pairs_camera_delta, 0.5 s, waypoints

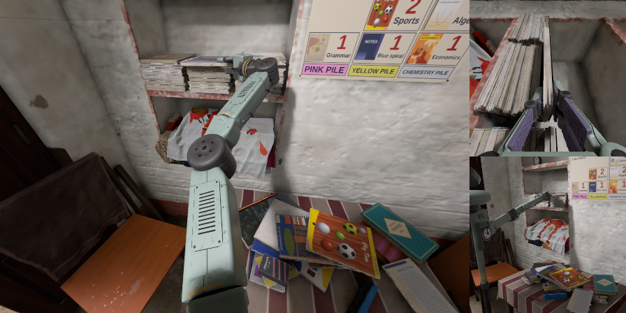R -46 -387 728, -63 -46 63, 0 -81 -59, 14. Base. Head 0 36. Camera 816, 0 -81 -59

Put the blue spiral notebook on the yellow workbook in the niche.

position x=+0 y=+3 z=+4 rotation rx=+0.0 ry=+0.0 rz=-0.1 grip=+18 | base forward=-1 left=+0 turn_left=+0.0
